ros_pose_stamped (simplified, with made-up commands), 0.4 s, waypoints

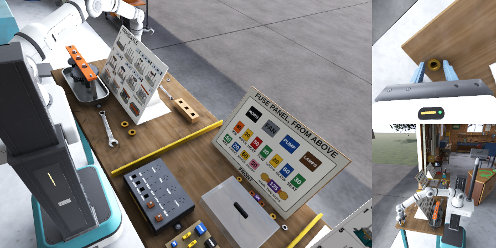R 473 -598 26, 0 0 -100, -92 40 0, 45. Base. Camera -777 -122 774, 56 -43 -71, -49 -86 13
pose: {position: {x: 0.4735, y: -0.5977, z: 0.0255}, orientation: {x: -0.547, y: 0.837, z: 0.001, w: 0.002}}
gripper: {position: 0.0447}
base: {forward: 0.0000, left: 0.0000, turn_left: 0.000}

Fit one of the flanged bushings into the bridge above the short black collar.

pose: {position: {x: 0.4736, y: -0.5978, z: 0.0212}, orientation: {x: -0.546, y: 0.838, z: 0.001, w: 0.003}}
gripper: {position: 0.0047}
base: {forward: 0.0003, left: -0.0001, turn_left: 0.000}
